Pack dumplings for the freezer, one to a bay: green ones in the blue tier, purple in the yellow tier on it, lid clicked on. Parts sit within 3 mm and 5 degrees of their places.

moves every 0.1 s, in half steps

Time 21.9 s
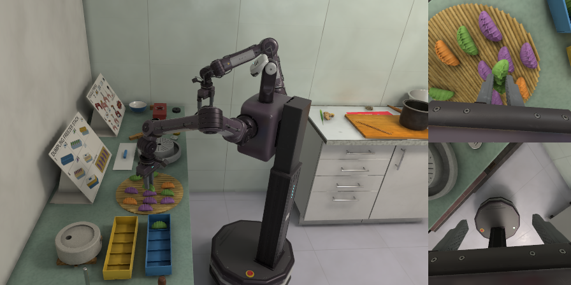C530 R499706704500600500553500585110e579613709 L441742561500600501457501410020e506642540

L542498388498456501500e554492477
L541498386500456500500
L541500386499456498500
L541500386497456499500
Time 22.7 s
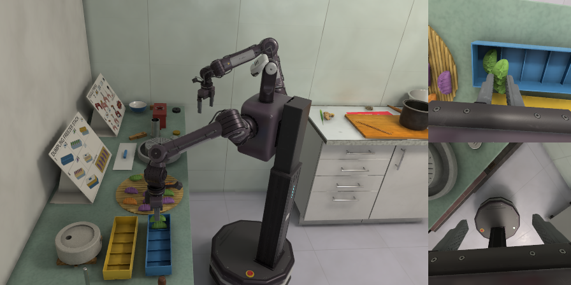C530 R499706704500600500553500585110e579613709 L458744512500600501514501401020e524641533

L520520447
L512512474
hold
hold
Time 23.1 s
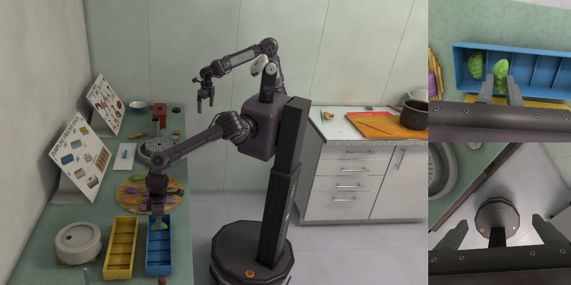C530 R499706704500600500553500585110e579613709 L459747507500600500514500401020e524642532

hold
hold
L502528503500504500500
L502554506499508498500
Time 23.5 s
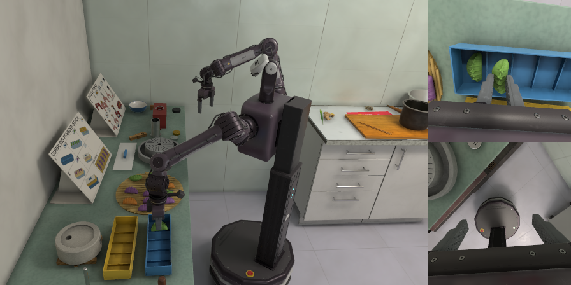C530 R499706704500600500553500585110e579613709 L460751508500600500512500401020e524643532

L502552506
L502532503
L504518502
L504510502501500502511
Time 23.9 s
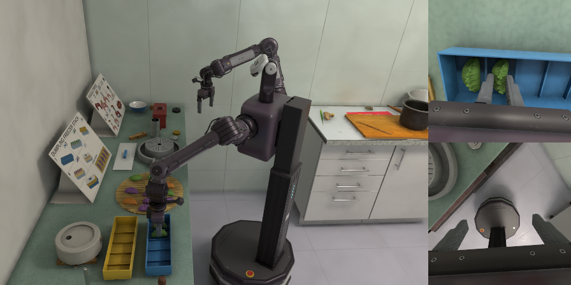C530 R499706704500600500553500585110e579613709 L459758508500600500510500401020e521647530

L503504501
hold
hold
hold
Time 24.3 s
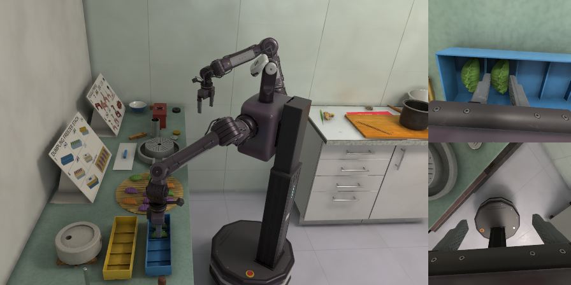C530 R499706704500600500553500585110e579613709 L459758508500600500510500401031e521648530

hold
L503494501
L503474501
L503454505500500500503
